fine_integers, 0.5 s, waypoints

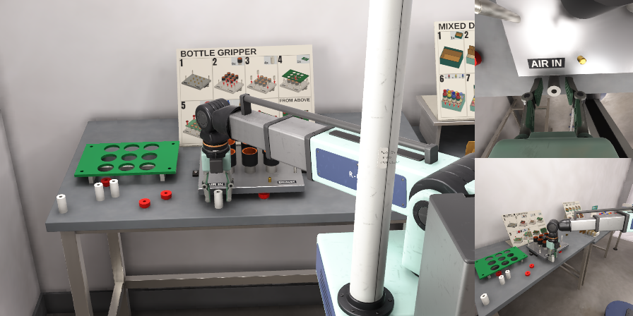R 595 407 35, 0 0 -100, -1 -100 0, 41. Camera -847 385 923, 88 -2 -48, -4 -100 -3
59545,40662,3498,31390,-214,-36,4125

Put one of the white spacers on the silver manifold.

59546,40661,4298,31394,-216,-19,1020
